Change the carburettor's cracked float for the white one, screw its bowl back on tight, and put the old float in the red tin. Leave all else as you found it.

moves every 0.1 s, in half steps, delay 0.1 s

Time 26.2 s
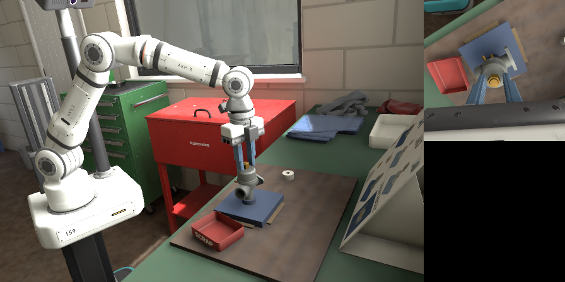C521 R511602446500600500587500549029e424515466

R500498500500618500500
R500500500501620499500
R499500499501618499500
R500498500500612500500
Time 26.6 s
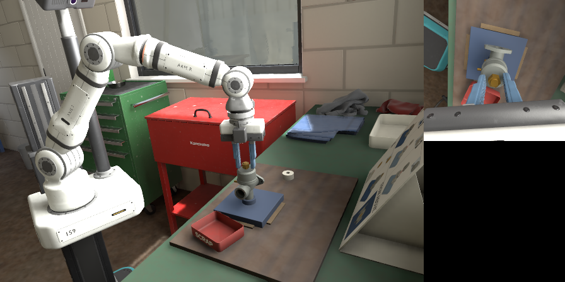C521 R511602446500600500593500463029e424515466

R500500500500600500471
R500500500500562500500
R500500500500522500500
hold
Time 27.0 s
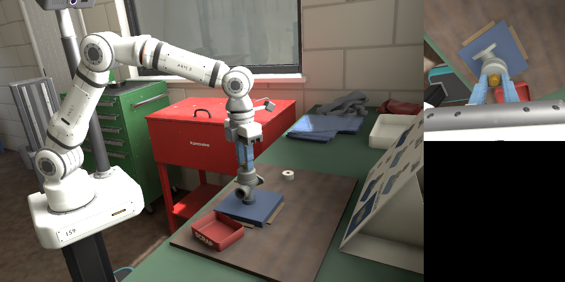C521 R511602446500600500548500413020e424515466

hold
hold
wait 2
R500500500500456500500
R500500500500412500500
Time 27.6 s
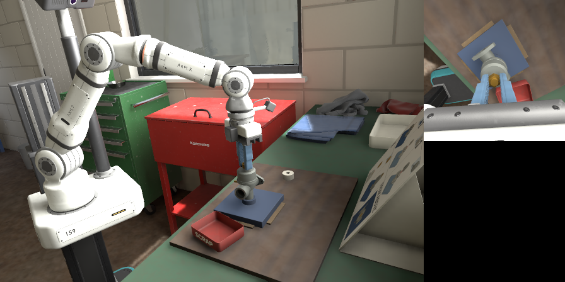C521 R511602446500600500547500412018e424515466

R500500500500390500500
R500500500500384500500
R500500500500382500500
R499500501500382500500
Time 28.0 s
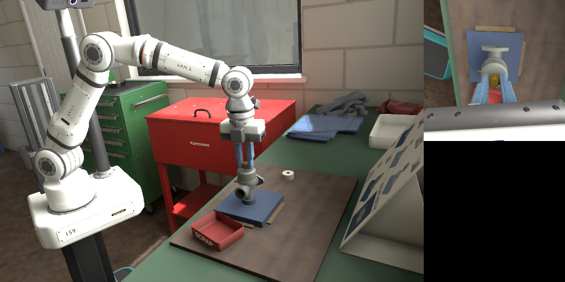C521 R511602446500600500595500468018e424515466

R499500501499382501500
R499500501499380501500
R499500501499380501500
R499500501499382501500
